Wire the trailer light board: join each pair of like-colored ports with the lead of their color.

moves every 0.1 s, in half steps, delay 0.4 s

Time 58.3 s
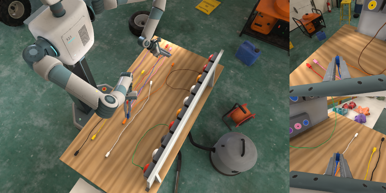C562 R467833390501571430400501499014e447743367 L540828513570570512517499402014e521725563

R549496440500460500500e469470448 L476472348499524498500
R549504433500460500500 L474474349499524498500
R552508430500460500500 L474474349500524500500
R552510428502460499500 L474474349500524500500
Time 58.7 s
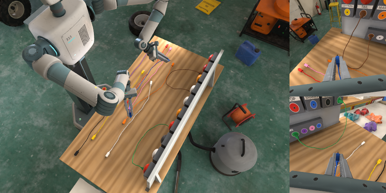C562 R473826387516571431403500478014e449731366 L536820492571571502503500400014e524726554

R553512429502460499500e446486436 L474474352500524500500
R552512428502460499500e430504425 L475474351500524500500
R551512429500460500500e420518423 L472474350500524500500
R551512426500460500500e418520427 L472474350498524501500
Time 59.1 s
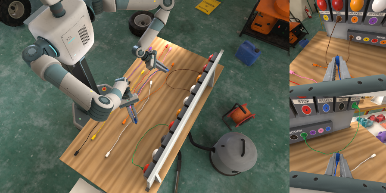C562 R481827376531571436410500457014e444726357 L533816467571570493489500401014e527729536

R554512426499460498500e421514433 L472474350498524501500
R554514426500460497500e417522438 L474474352497524500500e483478396
R558516428500462497500e418534445 L474474352499524498500e478466389
R564522426500464500500e424548456 L474474352499524498500e473466393
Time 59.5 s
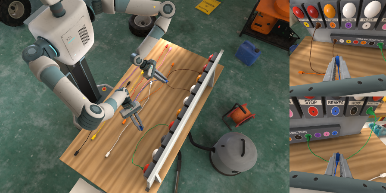C562 R491829365544571445422500438014e434725346 L530812443569570484476501403014e528727517

R566528429500470500500e445550473 L473474355500524500500
R565532438499478498500 L476476361500524500500
R560532450500486497500 L477478375498522501500
R552528463 L482480397498518501500
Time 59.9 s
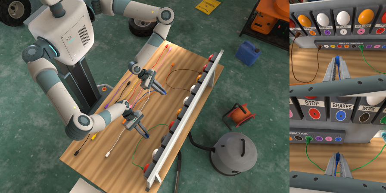C562 R500832353555571456437500422014e421728335 L526808418566570474464500407014e525723499

R538522477 L485484427498514501500
R522512490 L490490459
hold
hold
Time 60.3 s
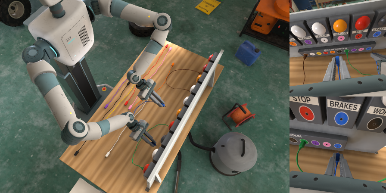C562 R511837342560571463447500415014e415735332 L523805395563570466452501412014e521719484

hold
hold
hold
hold
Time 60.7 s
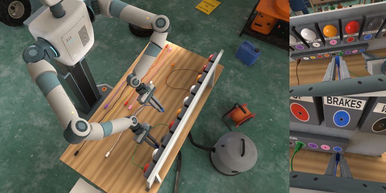C562 R515840340561571464448501415014e416737334 L521804388561571463448500415014e519718479

R498498504 L501498504
R499496506 L501498507
L501498507
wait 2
L500498503
hold
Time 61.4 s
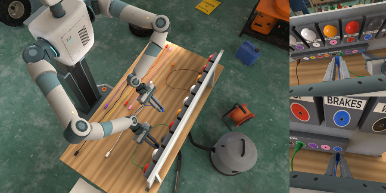C562 R515840340561571464448501415014e417737334 L522804388561571463448500415014e519718479

hold
R506498501498500501500
R512498496
R518500493
R520498489
R529498485
R533496481
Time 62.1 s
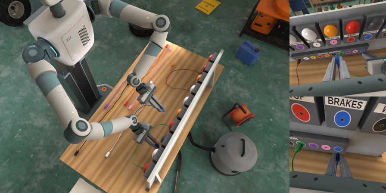C562 R515840341561571463448501415014e417737334 L522804388561571463448500415014e519718479

R530496483500500500500
R524496486
R518496488
R517496489
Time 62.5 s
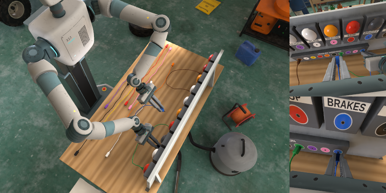C562 R519840339560571463448500415014e419737336 L522804388561571463448500415014e519718479

R506496495 L503502500
R498496501
R497496502
hold
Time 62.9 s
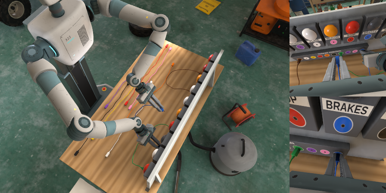C562 R520840338559572464448500415014e421737337 L521803389561570463448500415014e519718479

hold
hold
hold
hold
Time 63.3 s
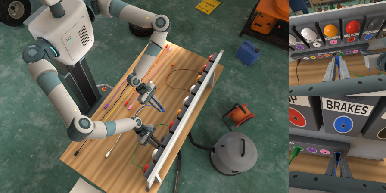C562 R520840338559572463448500415014e420737336 L522804388561571463448500415014e519718479

R498496501499500498514
hold
hold
R497498502500500500500
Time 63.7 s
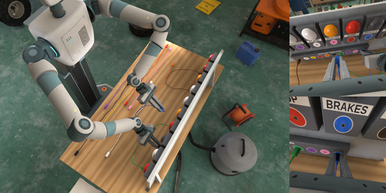C562 R520840338560571464448500415014e420737336 L522804389561571463448500415014e519718479

R489488509
R472468520
R449442533e474456474
R431422545
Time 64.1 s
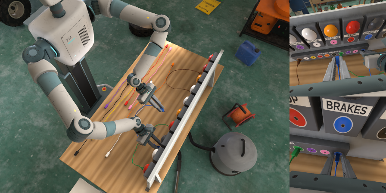C562 R520840338560571463448500415028e420737336 L522804389561571463448500415014e519718479

R418412551500502500500
R412408553500504500500
R403420542500512500504
R393442527500524500500
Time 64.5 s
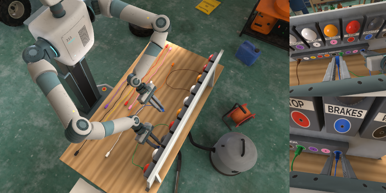C562 R517836340560571463448500415028e417734334 L522804388561571463448500415014e519718479

R390470506500536500500e474498487
R397494490498544501500
R404510479498548501500 L494498489
R410520474498548501500 L483500465
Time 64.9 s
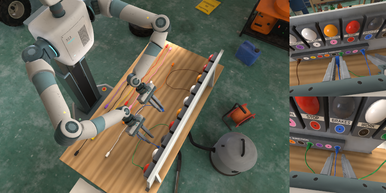C562 R503822347560571462446500416032e410725328 L522804389561571463448500415014e519718479

R412524473500548500500 L469502435
R412526470500548500500 L459502410
R412526470500550500500 L451502393
R413526472498550501500 L447502386
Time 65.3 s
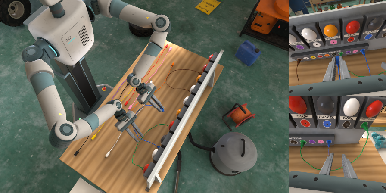C562 R486819347550571450429500429032e406726326 L522804388561571463448500415014e519718479

R413524475497550500500 L449502385
R412524476498548501500 L453502384
R413524478500548500500 L471504387
R414526476500548500500 L495506394497500500500
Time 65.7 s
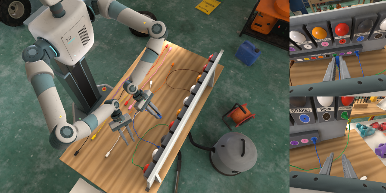C562 R472823342535571439413500451032e403732326 L516804375561571464448500414014e512720467

R414530479498548501500 L521508411
R415534481498548501500 L538508436
R418542484498548501500 L538504462
R422554488499548498500 L527502483
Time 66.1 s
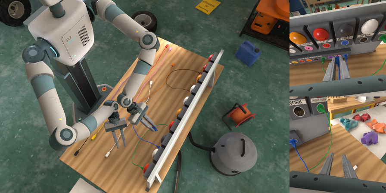C562 R458828337517571432403500476032e401738326 L509805356561571464448501414014e500724452

R429564495499544498500
R443568502500536500500
R461558506500526500500
hold
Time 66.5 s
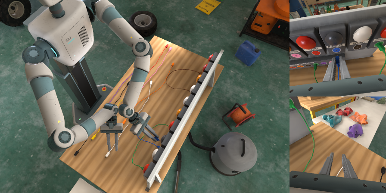C562 R444834333497571429400500504032e397744326 L514807343561571464449500414014e493728445

R493514503
hold
hold
hold
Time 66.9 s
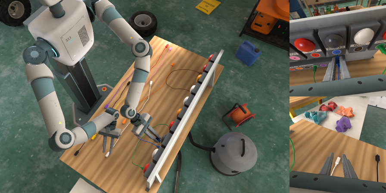C562 R434844332482571432403500526032e395753328 L515807342561570463448500414014e492728444

hold
hold
L500496503
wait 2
L504496502
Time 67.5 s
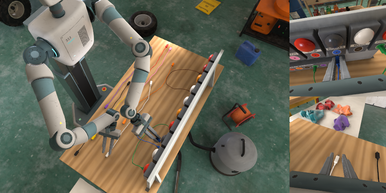C562 R433847332480571432404500528032e394754328 L515807342561570463448500414014e492728444

L509496498501500502500
L516496495
L519496492
L527496486
L533496484
L532496485
L527496486
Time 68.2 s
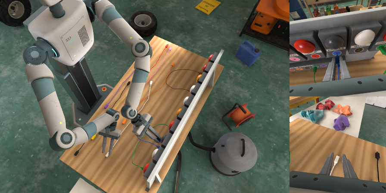C562 R433847332480571432404500528032e394754328 L517807341560571464448500414014e492728444

hold
L519496492
L510496497
L502496503
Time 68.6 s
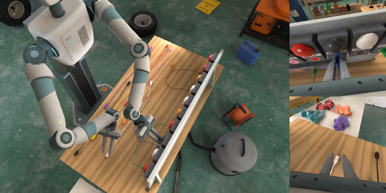C562 R433846332481571432404501528032e394754328 L520807339559573465449500414014e490729443

L499496506
hold
hold
hold
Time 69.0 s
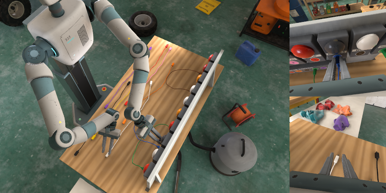C562 R433846332481571432404500528032e395754328 L520807339559573465448500414014e490730442

hold
L500494503
L500494503499500498514
hold
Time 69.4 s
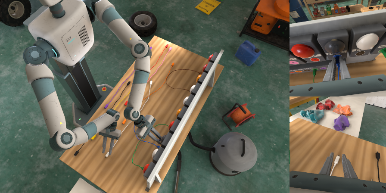C562 R434847332480571432404500528032e395754328 L520807339560571464448500414014e491729443

hold
hold
L486490511
L466476525
